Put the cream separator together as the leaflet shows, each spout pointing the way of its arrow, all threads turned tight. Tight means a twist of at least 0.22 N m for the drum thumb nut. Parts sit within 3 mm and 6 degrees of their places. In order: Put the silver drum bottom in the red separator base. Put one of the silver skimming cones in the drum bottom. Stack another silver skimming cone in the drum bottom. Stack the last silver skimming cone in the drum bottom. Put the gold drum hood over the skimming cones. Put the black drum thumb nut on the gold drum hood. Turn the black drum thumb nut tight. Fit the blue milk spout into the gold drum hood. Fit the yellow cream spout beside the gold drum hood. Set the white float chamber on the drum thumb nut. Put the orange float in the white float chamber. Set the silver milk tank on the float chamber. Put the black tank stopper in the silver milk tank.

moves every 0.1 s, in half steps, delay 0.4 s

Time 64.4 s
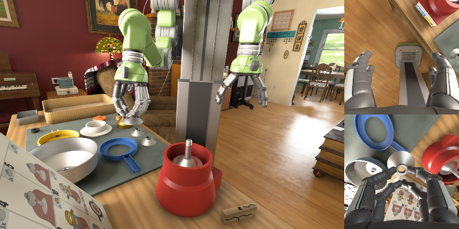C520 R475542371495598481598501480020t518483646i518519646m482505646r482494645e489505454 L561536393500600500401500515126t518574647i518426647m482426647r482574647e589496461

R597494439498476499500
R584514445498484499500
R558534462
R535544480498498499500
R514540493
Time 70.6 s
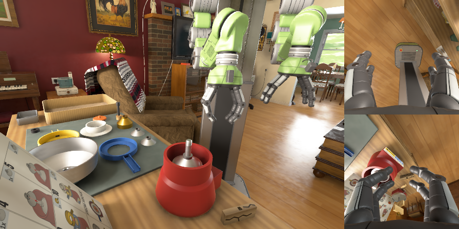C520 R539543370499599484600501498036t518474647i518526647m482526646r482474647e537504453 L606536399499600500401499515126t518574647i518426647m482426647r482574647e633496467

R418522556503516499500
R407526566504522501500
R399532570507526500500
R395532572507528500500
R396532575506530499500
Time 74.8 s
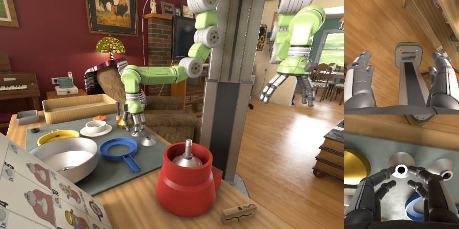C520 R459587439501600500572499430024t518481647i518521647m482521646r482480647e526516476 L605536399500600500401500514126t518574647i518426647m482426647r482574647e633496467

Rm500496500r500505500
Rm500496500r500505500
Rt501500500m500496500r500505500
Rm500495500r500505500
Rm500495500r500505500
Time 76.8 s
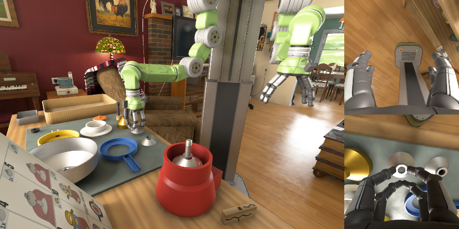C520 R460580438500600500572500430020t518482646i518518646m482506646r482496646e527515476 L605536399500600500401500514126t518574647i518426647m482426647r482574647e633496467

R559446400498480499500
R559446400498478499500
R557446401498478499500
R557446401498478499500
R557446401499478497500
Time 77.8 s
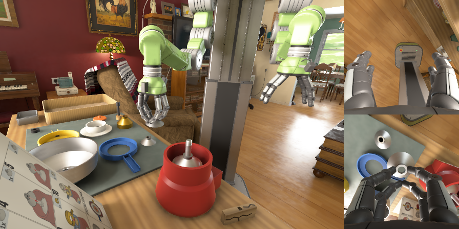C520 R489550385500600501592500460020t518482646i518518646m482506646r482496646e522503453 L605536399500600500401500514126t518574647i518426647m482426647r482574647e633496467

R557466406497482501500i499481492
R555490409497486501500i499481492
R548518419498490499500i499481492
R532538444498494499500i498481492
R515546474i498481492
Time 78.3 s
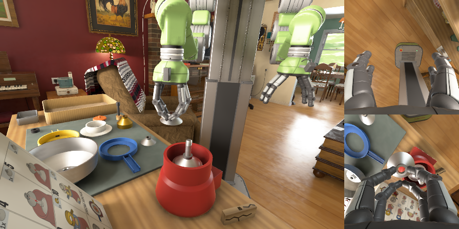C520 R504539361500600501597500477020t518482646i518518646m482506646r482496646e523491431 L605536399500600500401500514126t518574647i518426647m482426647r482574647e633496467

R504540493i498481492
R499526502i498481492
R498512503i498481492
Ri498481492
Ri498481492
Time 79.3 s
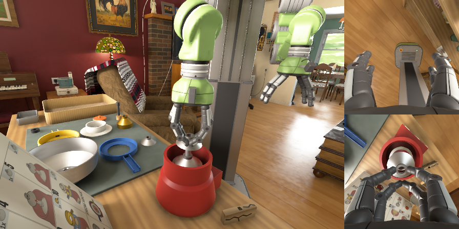C520 R513548345500600500599500484020t518482646i518518646m482506646r482496646e526490421 L605536399500600500401500514126t518574647i518426647m482426647r482574647e633496467

Ri498481492
Ri498481492
Ri498481492
Ri497481492
R501508503i497481492e499514497
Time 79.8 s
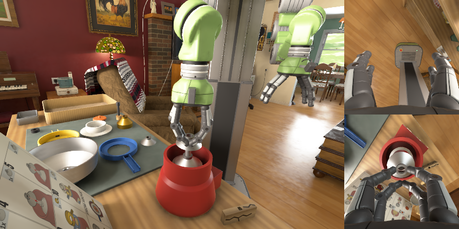C520 R513548345500600500599500484020t518482646i518518646m482506646r482496646e526490421 L605536399500600500401500514126t518574647i518426647m482426647r482574647e633496467

R498526503i497481492e500518500
R498540503i497481492
R499542502i497481492
R501540503t500506498i499490497m500491496r500510496
R501530503t500499500i500499500m500499500r500501500
R501518503i500501500m500501500r500499500
Rt500499500i500502500m500501500r500499500
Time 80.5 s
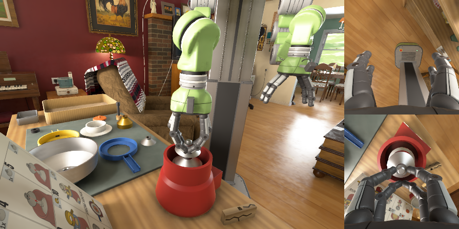C520 R512556346500600501599500484020t518483646i518518646m482506646r482496646e525493421 L605536399500600500401500514126t518574647i518426647m482426647r482574647e633497467

Rt500498499i500502499m500502499r500498499
Rt500497500i500502500m500502500r500498500
Rt500491500i500508500m500513500r500487500
Rt500493501m500516501r500482501
R501486503t500497500i500504500r500484500
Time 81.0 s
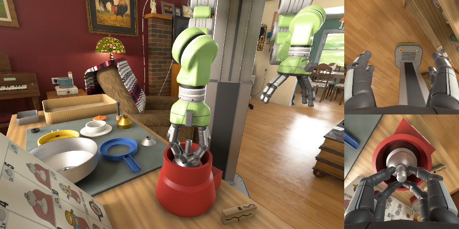C520 R512561346500600500599500484025t518480646i518521646m482509646r482494646e525494422 L605536399500600500401500514126t518574647i518426647m482426647r482574647e633497467

R501456503t500501500i500499500
R501430503t500502500
R499424509
R493432522500502500500
R479446546500506500500
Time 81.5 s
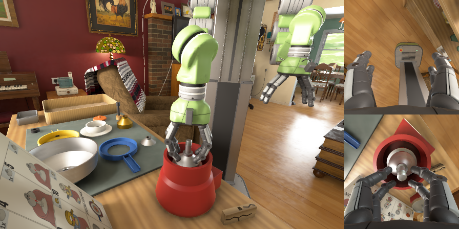C520 R512555346500600500599500484037t518474646i518527646m482525647r482476646e525494422 L605536399500600500401500514126t518574647i518426647m482426647r482574647e633497467

R467466569502512501500
R456492589503520499500
R451514600503524499500
R449532603502526501500
R449546603502528501500
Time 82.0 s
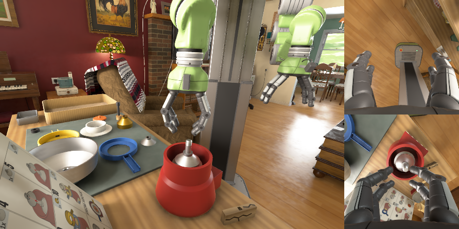C520 R508541354500600499598500479035t518475646i518525646m482525647r482475646e524494429 L605536399500600500401500514126t518574647i518426647m482426647r482574647e633497467

R450552601503528499500
R451554600503528499500
R453556598502528501500
R454554599500528500500
R454554599500526500500
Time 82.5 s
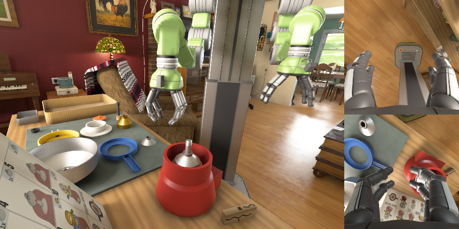C520 R495550381500600500590500456035t518475646i518525646m482525647r482475646e523505450 L605536399500600500401500514126t518574647i518426647m482426647r482574647e633497467

R455552595502522501500
R459548588502518501500
R466546573502512501500
R478548548
R489542524
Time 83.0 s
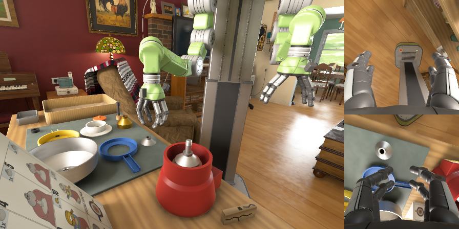C520 R481566409501600500576499435035t518475646i518525646m482525647r482475646e526514469 L605536399500600500401500514126t518574647i518426647m482426647r482574647e633497467

R496530509
R501518503
R502508501
hold
hold
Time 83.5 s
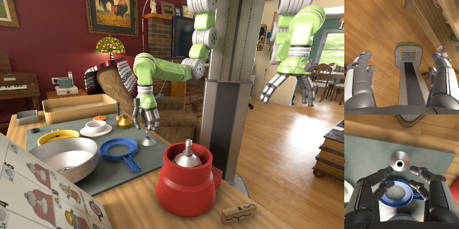C520 R476576418500600500573500432035t518475646i518525646m482525647r482475646e528517474 L605536399500600500401500514126t518574647i518426647m482426647r482574647e633497467

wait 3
R502498501
hold
hold
R497522501
R493544503t500502500i500498500m500497500r500502500
R493548503499502502500t500504500i500496500m500495500r500504500
R496538502i500496500m500495500r500504500
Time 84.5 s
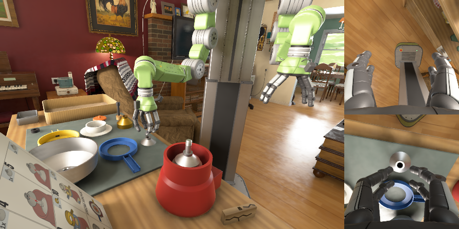C520 R476577418500600500573500432035t518475646i518525646m482525647r482475646e529517474 L605536399500600500401500514126t518574647i518426647m482426647r482574647e633497467

R502520501t500504500i500496500m500495500r500504500
R503506502t500504500i500496500m500495499r500504500
Rt500504500i500496500m500495499r500504500
Rt500504500i500496500m500495500r500504500
Rt500499500i500501500r500504500
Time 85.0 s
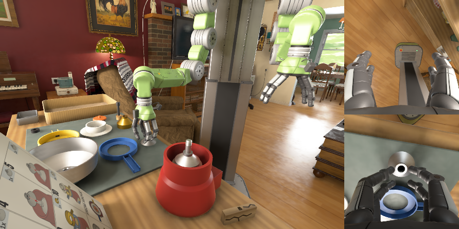C520 R475587418500600500573500431027t518479646i518521646m482520647r482479646e528519474 L605536399500600500401500514126t518574647i518426647m482426647r482574647e633497467

Rm500496500r500504500
Rm500495500r500504500
Rm500495500r500504500
Rm500496500r500504500
Rm500495500r500505500
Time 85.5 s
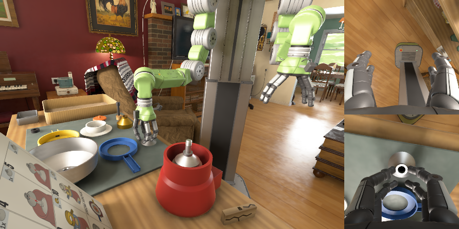C520 R475587418499600500573500431025t518480647i518521647m482514646r482484646e528519474 L605536399500600500401500514126t518574647i518426647m482426647r482574647e633497467

Rm500495500
Rm500495500r500505500
Rr500505500
Rr500505500
Rt500505499i500492498m500492497r500507497
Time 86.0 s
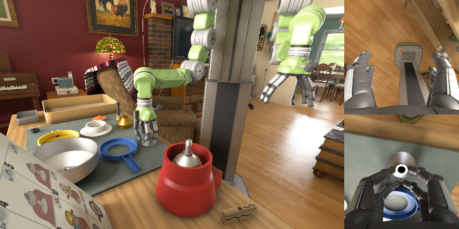C520 R475587418499600500573500431025t518480646i518521647m482506647r482491646e528519474 L605536399500600500401500514126t518574647i518426647m482426647r482574647e633497467

Rt500502500i500498500m500498499r500503499
Rt500499500m500498499
Rt500505499i500493498m500490496r500510496
R502494501t500510496i500485494m500483491r500517491
R502474497t500514494i500481492m500478488r500522488
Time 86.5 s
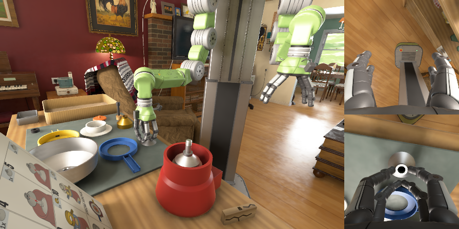C520 R475587418499600500573500431023t518481647i518520647m482506647r482493647e528519474 L605536399500600500401500514126t518574647i518426647m482426647r482574647e633497467

R508450488500498500500t500513495r500521489
R520436463500494500500i500481492r500521489
R533432435500488500500
R542428418501484498500
R548426409501480498500
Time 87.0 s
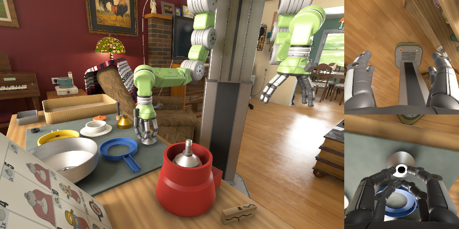C520 R475582417499600500573500432020t518483646i518518646m482505647r482494646e528518474 L605536399500600500401500514126t518574647i518426647m482426647r482574647e633497467

R549424408498476499500
R549424410498474499500
R549422410498474499500
R548422409501474498500
R549422408501474498500
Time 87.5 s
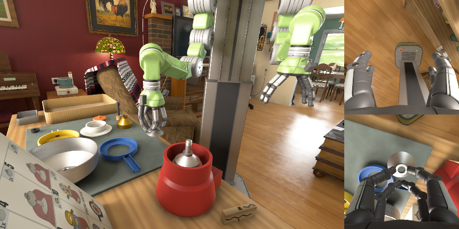C520 R488561392499600500584501446020t518482646i518518646m482505647r482494646e524513461 L605536399500600500401500514126t518574647i518426647m482426647r482574647e633497467

R550426409498474499500
R550438409498474499500e504440424 Le498502499
R549456410498476499500
R548486409498480499500
R546514415498484499500
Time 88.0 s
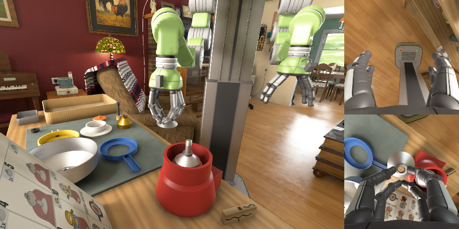C520 R499543370500600500594500466020t518482646i518518646m482505647r482494646e523500441 L605536399500600500401500514126t518574647i518426647m482426647r482574647e633497467

R532536440497490501500
R516548468
R507542490
R500526500
R499514504
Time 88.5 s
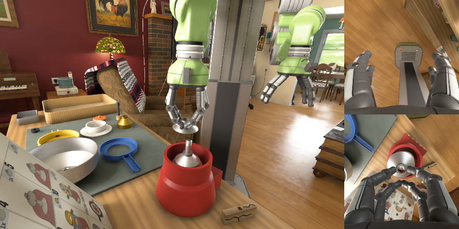C520 R511541347500600501599500483020t518482646i518518646m482505647r482494646e525490422 L605536399500600500401500515126t518574647i518426647m482426647r482574647e633497467

hold
hold
hold
hold
R501516503
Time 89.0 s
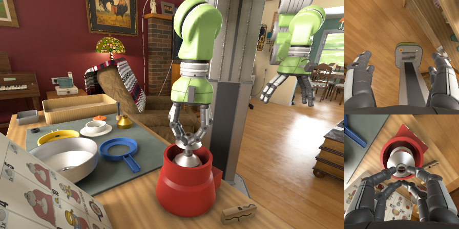C520 R512548345500600500599500483020t518482646i518518646m482505647r482494646e526491421 L605536399500600500401500514126t518574647i518426647m482426647r482574647e633497467

R499532504
R499538504
R499534502t500509497i500486495m500484492r500516492
R502526501t500503499i500495499m500494498r500506498
R501518503t500499500i500501500m500501500r500499500
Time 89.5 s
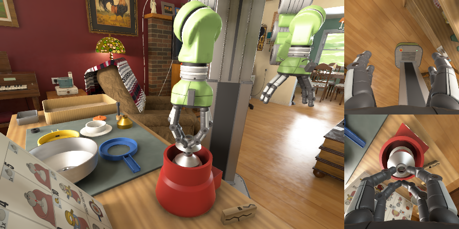C520 R512552346500600500599500483020t518482646i518518646m482505647r482494646e526493422 L605536399500600500401500514126t518574647i518426647m482426647r482574647e633497467

R501510503t500499500i500501500m500501500r500499500
Rt500498500i500502500m500502500r500498500
Rt500498500i500502500
Rt500494500i500506500m500507500r500493500
Rt500491500i500508500m500515499r500485499
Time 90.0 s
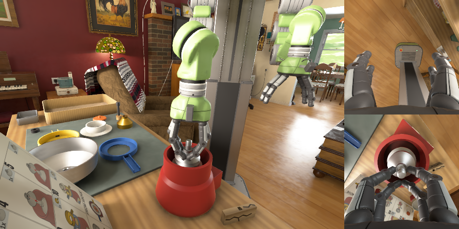C520 R512559345500600500599500483024t518481646i518520646m482507647r482492647e525494422 L605536399500600500401500514126t518574647i518426647m482426647r482574647e633497467

Rt500494500i500506500m500517499r500484499
R501482503t500498500i500502500r500488500
R501450503t500502500i500498500m500507500
R497428508
R491428518
R478442538503502499500t500498500i500502500m500503500r500497500
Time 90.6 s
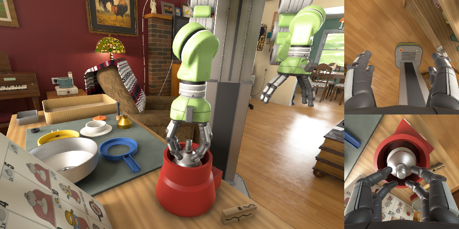C520 R512557345500600500599500483040t518472646i518528646m482523646r482477646e526494422 L605536399500600500401500514126t518574647i518426647m482426647r482574647e633497467

R460460565503508499500
R445480588500516500500r500498500
R436502604500522500500
R432516611503524499500
R432522611503526499500
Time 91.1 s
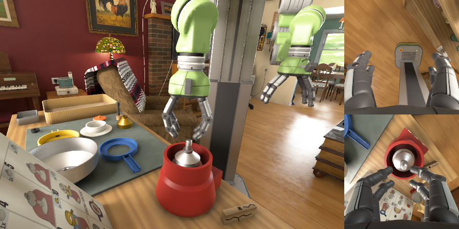C520 R509542351500600500598500482038t518473646i518526646m482526646r482473647e524494427 L605536399500600500401500514126t518574647i518426647m482426647r482574647e633497467

R432522608503528499500
R432522608502528501500
R432522611502530501500
R432522611503530499500
R432522611503530499500
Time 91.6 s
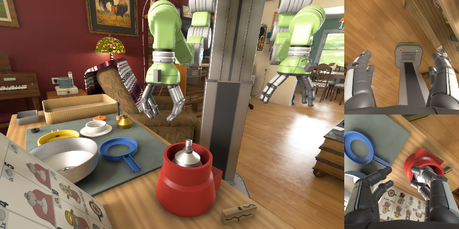C520 R489545381500600499591499459040t518472646i518528646m482528646r482472647e521503449 L605536399500600500401500514126t518574647i518426647m482426647r482574647e633497467

R433522609502530501500
R433522609502530501500
R433522609502530501500
R432522611502528501500
R432522611502528501500
